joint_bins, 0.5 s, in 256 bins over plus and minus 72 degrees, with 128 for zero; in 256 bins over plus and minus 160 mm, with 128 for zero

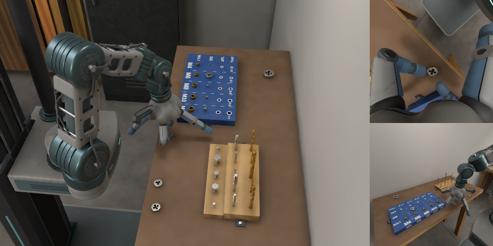R joints 55 -114 4 129 7 43 -36, 341 108 9, 11 1 -99, -1 100 0, 34, tips 0 -27 128, 124 0 138, 0 27 127, -124 0 138. Torso joints 547. Base. Camera 510 -789 980, -9 70 -71, 99 12 -2

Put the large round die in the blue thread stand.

128 128 131 130 127 124 129 54 128 128 128 128 128 128 128 128 128 128 128 128 128 128 128 128
